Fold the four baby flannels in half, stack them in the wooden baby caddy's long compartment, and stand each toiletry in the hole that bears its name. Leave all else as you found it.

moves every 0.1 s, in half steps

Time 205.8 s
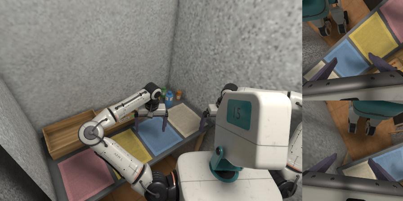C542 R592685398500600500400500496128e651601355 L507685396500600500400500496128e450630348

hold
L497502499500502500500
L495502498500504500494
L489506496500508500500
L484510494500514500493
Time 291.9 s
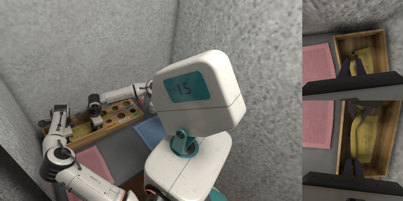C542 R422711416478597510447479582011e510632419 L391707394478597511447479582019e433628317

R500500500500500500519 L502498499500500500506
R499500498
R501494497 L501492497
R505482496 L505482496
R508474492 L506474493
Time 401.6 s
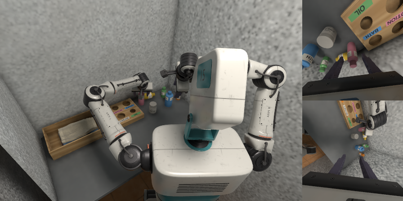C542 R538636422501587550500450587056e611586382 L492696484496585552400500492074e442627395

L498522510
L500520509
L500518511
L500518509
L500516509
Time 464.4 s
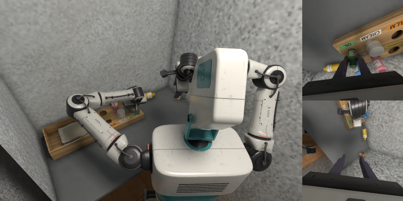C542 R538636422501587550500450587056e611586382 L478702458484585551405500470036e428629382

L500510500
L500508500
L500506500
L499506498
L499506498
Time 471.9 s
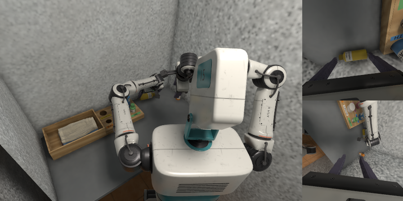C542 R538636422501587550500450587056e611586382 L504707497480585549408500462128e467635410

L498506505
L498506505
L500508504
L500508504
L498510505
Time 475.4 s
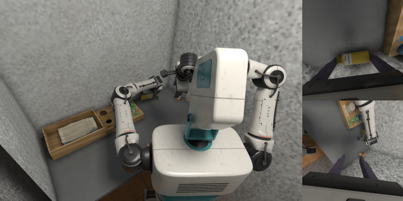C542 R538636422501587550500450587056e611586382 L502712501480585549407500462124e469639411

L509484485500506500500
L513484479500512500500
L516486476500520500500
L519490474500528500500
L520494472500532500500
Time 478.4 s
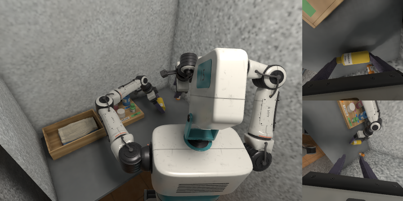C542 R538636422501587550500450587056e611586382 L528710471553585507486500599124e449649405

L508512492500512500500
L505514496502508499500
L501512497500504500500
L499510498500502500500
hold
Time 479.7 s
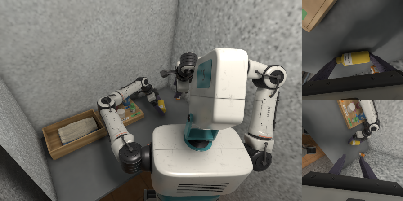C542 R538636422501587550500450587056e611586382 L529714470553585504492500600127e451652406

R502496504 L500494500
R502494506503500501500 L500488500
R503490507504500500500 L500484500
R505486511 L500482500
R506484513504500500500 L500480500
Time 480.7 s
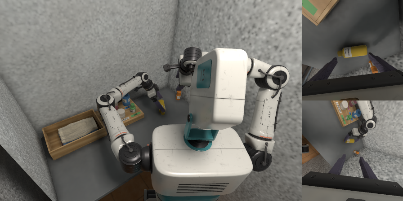C542 R541628429501582557500443582056e613585381 L529704470553585504492500600127e451647405

R509476520507500501500 L500478500
R510474522508500499500 L499484498501502502500
R508472525508500499500 L500488500504504505500
R510470524509500500500 L500488500508510508500
R511468526511500500500 L500490496510516513497
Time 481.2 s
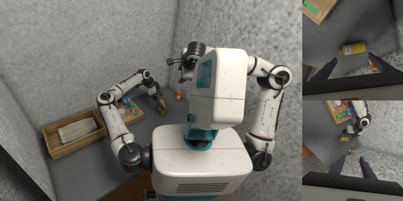C542 R543621435501577563500437577056e615585380 L529700470549587505498495600127e452644406

R511468526511500500500 L500490496513518516500
R511470526511500500500 L500490496515522520500
R510472524509500500500 L498492496516524521500
R510474522509500500500 L501494497518522521497
R509476520509500500500 L500494496517522519500
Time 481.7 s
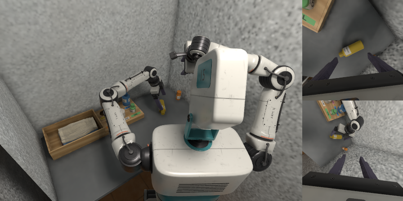C542 R546613442501571570500430571056e616584379 L529697469534593510521482596121e455638407

R508476518506500499500 L498494496517524519497
R508478518506500499500 L498496496518524521500
R508480518506500499500 L500496496518522521497
R509480516506500499500 L502496495515522520500e513476499
R506480515507500501500 L500498496515522520497
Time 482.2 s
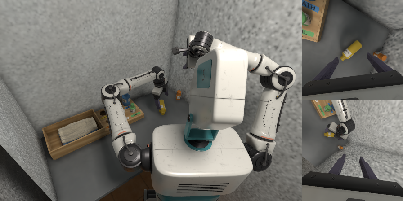C542 R548607447501567574500426567056e617584379 L529696468519596519545474585112e458633406

R506482515507500501500 L500498496518522521500
R506482515506500499500 L499498494518524521497
R506482513504500500500 L499498494515524520500
R503484512504500500500 L498500496515522520497
R506486513504500500500 L500502496517522519500
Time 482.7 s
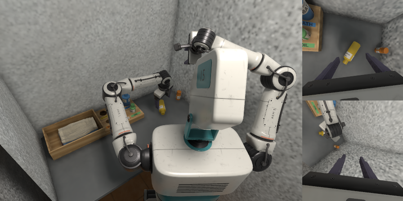C542 R550602451501564577500423564056e617584378 L529696466506594532568472568106e460629406

R506486513504500500500 L501502493517524519497
R505486511504500500500 L499500494518522521500
R505488511504500500500 L499500494518522521497e507482497
R507488510504500500500 L501502493515524520500
R505488511504500498500 L501504493515524520497
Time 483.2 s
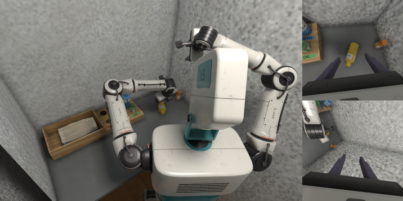C542 R551599454501560580500420560056e618584378 L529696465498588547586477546097e461625405

R504488509504500498500 L499506492517522519500
R501490508504500500500 L499504492517522519497
R503490507 L499504492517522519500
R503492507503500501500 L499506492516522521497e510486498
R502492506 L500506491516522521500e510486498
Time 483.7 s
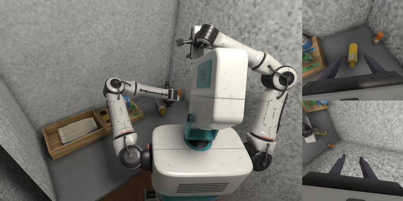C542 R552596456501558581500419558056e618584378 L529698462494579562597490523091e463622405

R502494506502500499500 L501506493517522519497e508490499
R502496504 L499508494513520516500
R501498502 L499506494510516513497
L500504496508510509500
L499502498504504505497
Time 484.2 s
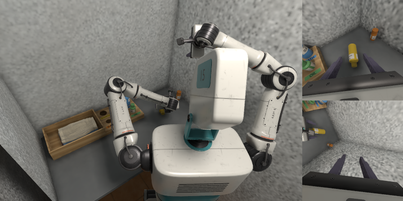C542 R553595456501558582500418558056e618584378 L529699461494570571600500508082e465620404

hold
hold
L501502502500500500500
L502506504500500500496
L501510506
L497514508
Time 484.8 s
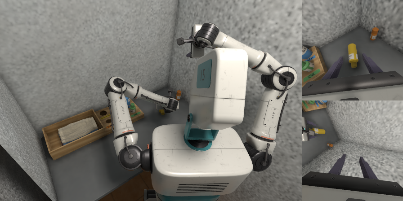C542 R553595456501558582500418558056e618584378 L529701462494570571600500508078e465621405

L498518510500502500500
L499518513
L499518513
L499520513500502500497
L499520513500502500497
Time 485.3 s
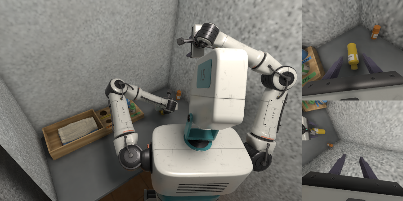C542 R553595456501558582500418558056e618584378 L528706465495570571600500506078e465625406

L497518514
L499518513
L499518513
L499518513
L499518513
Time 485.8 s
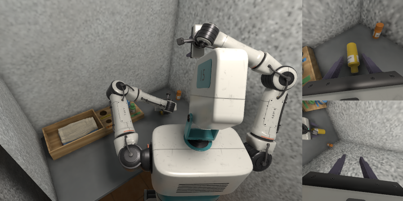C542 R553595456501558582500418558056e618584378 L528711469495571571600500506075e466628408

L499516513
L498514512
L499510507
L500506504
hold
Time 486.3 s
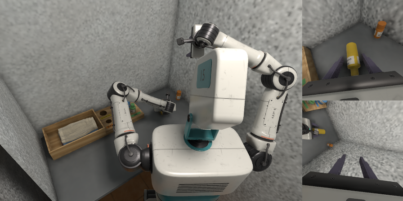C542 R553595456501558582500418558056e618584378 L528714471495571571600500506075e467631409

hold
hold
L500500500500500500497
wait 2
L500500500500500500497
hold
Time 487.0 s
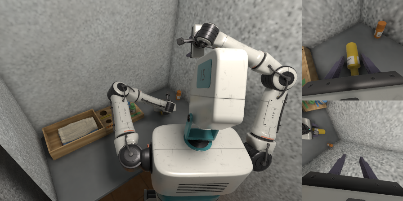C542 R553595456501558582500418558056e618584378 L528714471495571571600500506070e467631409

L500500500500500500497
hold
L500500500500500500497
hold
L500500500500500500497
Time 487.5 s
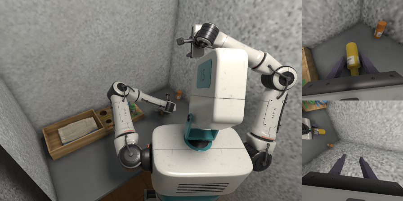C542 R553595456501558582500418558056e618584378 L528714471495571571600500506061e467631409

hold
L500500500500500500497
hold
L500500500500500500497
hold
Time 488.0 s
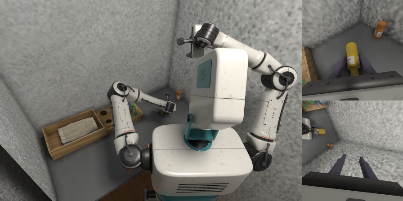C542 R553595456501558582500418558056e618584378 L528714471495571571600500506055e467631409

L500500500500500500497
hold
L500500500500500500497
hold
L500500500500500500497
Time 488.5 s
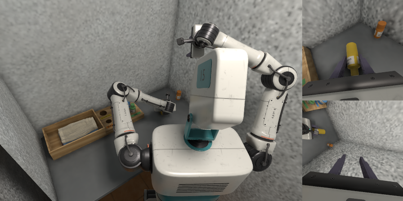C542 R553595456501558582500418558056e618584378 L528714471495571571600500506049e467631409

hold
L500500500500500500497
hold
L500500500500500500497
L500500500500500500497
L500500500500500500497
hold
L500500500500500500497
hold
L500498500
L500494500
L500488500
L500480500
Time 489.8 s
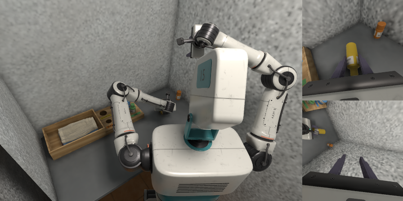C542 R552595457501558582500418558056e618584378 L528714471495571571600500506044e466630409

L498476501499498498500
L498470501
L498466501499498498500
L500464500501498497500
L497464499501492493500
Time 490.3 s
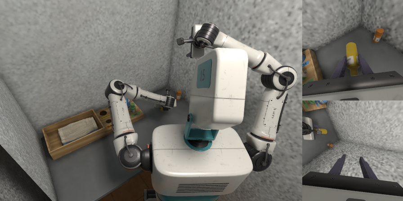C542 R553595456501558582500418558056e618584378 L528705471496571570600499508044e465626407

L496460500503486486500e491480489
L495462498503480481500
L495466498502476480500
L496470500500474476500
L494472501502472475500
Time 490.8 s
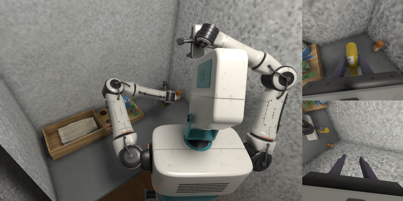C542 R553595456501558582500418558056e618584378 L526695471495571570594481527044e462623404

L493474499503472477500
L493476499503474477500
L493476499502474475500
L492478497502474475500
L493478499503472477500
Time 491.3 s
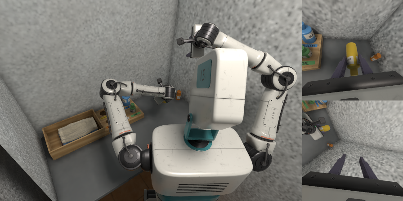C542 R552595456501558582500418558056e618584378 L524689471493571570577459549044e459623403

L493478499503472477500
L490480498503474477500
L487480495503474477500
L487480495503474477500
L487480495506472478500e491494493
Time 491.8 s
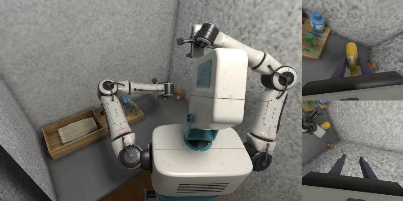C542 R552595456501558582500418558056e618584378 L521683470491571570551443564044e456624402

Re499496494 L485482496506472478500e492494492
L483482496503472477500
L482482495503472477500
L482484493504474479500
R500500500 L482484493504474479500
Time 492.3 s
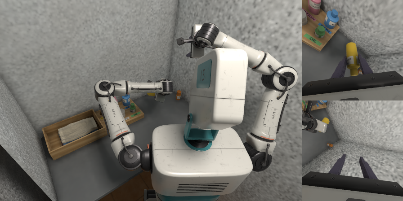C542 R552595456501558582500418558056e618584378 L517679469488571570522434571044e453623401

L482484493505472476500
L481488491505472476500
L482490493506472478500
L479490492506472478500
L479490492506474478500
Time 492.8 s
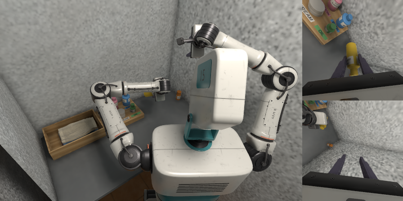C542 R553595456501558582500418558056e618584378 L511675466485571569484429569044e449625399

L477490492506474478500e484498489
L476490491506472478500
L476492489506472478500
L474492490506474478500
L474492490506474478500
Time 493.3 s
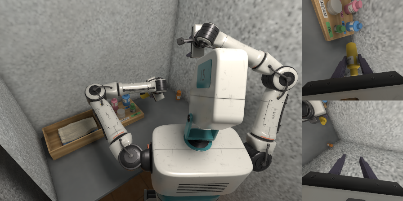C542 R553595456501558582500418558056e618584378 L505673464483570569455432558044e444626396

L473492488506472478500
L470494487506472478500
L468494488506472480500
L470494487506472480500
L469496485506472478500
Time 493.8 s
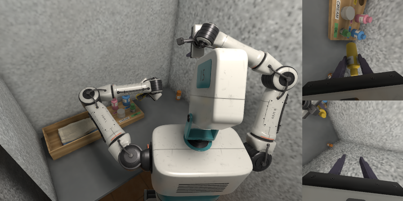C542 R552595456501558582500418558056e618584378 L496671460479570568426443536044e439628393

L469498485506474480500
L470498487505476482500
L478498490503482488500e486500487
L487498495503488492500e489496490
L492498497502494495500
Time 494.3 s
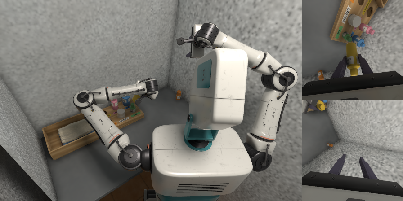C542 R552595456501558582500418558056e618584378 L490671457477570567413454518044e434629389

hold
hold
hold
L497498499502496499500
L495498498502492495500
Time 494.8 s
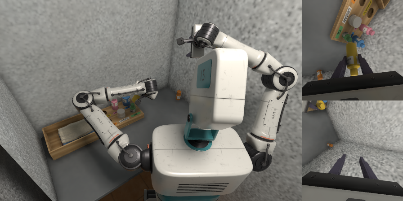C542 R552595456501558582500418558056e618584378 L489671457476570567412455516044e434629389

L491500493504488489500
L484500489505484487500
L479500487506478484500
L477500488506474480500
L475502487508474479500
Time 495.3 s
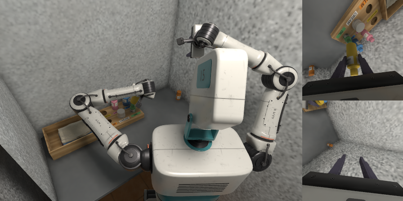C542 R553595456501558582500418558056e618584378 L485671455475571566405468498044e431631386

L472502486509474481500
L470502487509474481500
L468502488507474482500
L463502485507472482500
L461504484507472482500
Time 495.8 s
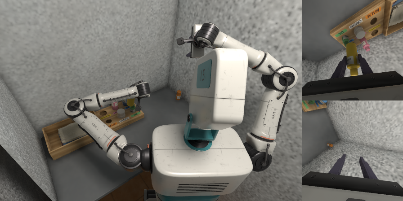C542 R552595456501558582500418558056e618584378 L476672451471570565405487472044e426635381

L456506484508472483500
L450506485507472486500e478506468
L448506485504476489500
L449508487502480495500
L447508488499482498500
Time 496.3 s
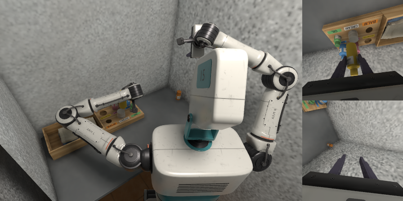C542 R552595456501558582500418558056e618584378 L462674447464571561414500449044e420638373

L448508490500484500500
L448510490501488502500
L450512489501490502500
L450512491500490500500
L452512495500490500500
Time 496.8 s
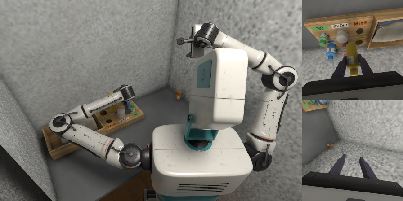C542 R552595456501558582500418558056e618584378 L448677444457571556420500439044e415642365

L455514496500490500500
L457516497500492500500
L460518502500492500500
L463518510500492500500
L469518518501494502500
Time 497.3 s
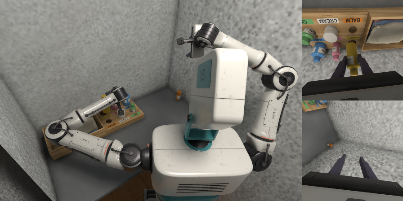C542 R552595456501558582500418558056e618584378 L436682445453571552426500433044e413645359

L472516521501494502500
L476516521500496500500
L481518521500496500500
L486522517e502498506
L490524513
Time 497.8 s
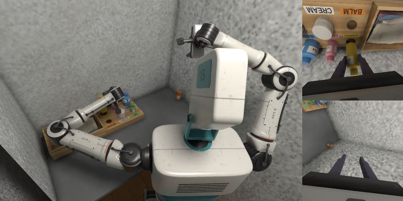C542 R552595456501558582500418558056e618584378 L430688450450571550429500430044e413646361

L492520508
L495518504
L499512503
L500506500
L500502500
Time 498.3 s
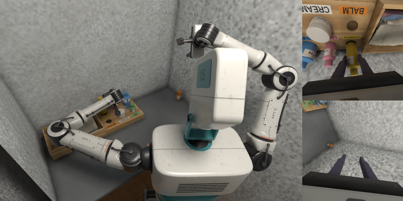C542 R552595456501558582500418558056e618584378 L429692452450571550428500430044e413647361

hold
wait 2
L502500499
L501502497
L501502497
L501504497
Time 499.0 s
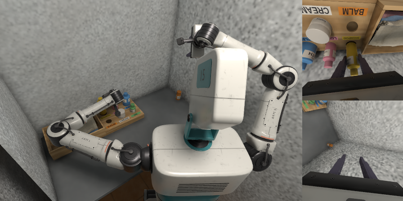C542 R552595456501558582500418558056e618584378 L429693451451571550428500430044e413647361

hold
L500504500
L500504500
L500504500
L500504500
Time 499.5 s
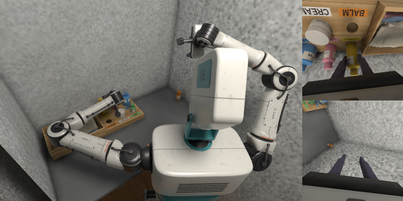C542 R552595456501558582500418558056e618584378 L429694451451571550428500430044e413647360

L500504500
L500506500
L499506498
L499506498
L500508500
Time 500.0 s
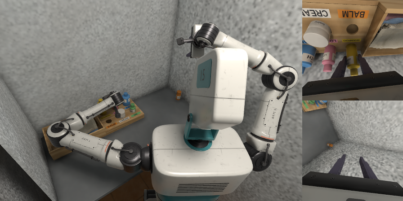C542 R552595456501558582500418558056e618584378 L429696451451571551428500430044e413648360

L502510499
L502510499
L500510500
L500510500
L500510500
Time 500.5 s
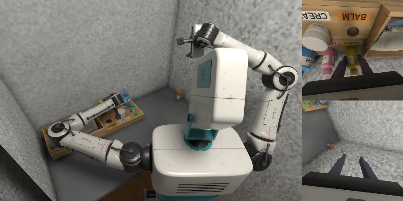C542 R552595456501558582500418558056e618584378 L429699451451571550429500430044e413649360

L500508500
L500508500
L500506500
L502504499
L502504499
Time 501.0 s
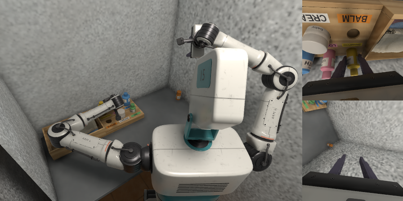C542 R552595456501558582500418558056e618584378 L429701451450571550428500430044e413649361

hold
L500500500
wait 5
L500500500500500500514
hold
hold
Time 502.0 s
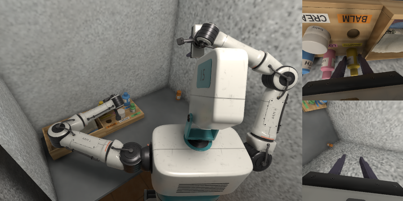C542 R552595456501558582500418558056e618584378 L429701451451571550428500430056e413649361

hold
hold
L500498500
L500494500
L502486499
L501480497
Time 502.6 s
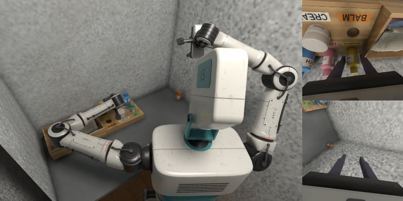C542 R552595456501558582500418558056e618584378 L429699451451571550428500430058e413649360

L503474497
L505468496
L507466495
L508466492
L509462490
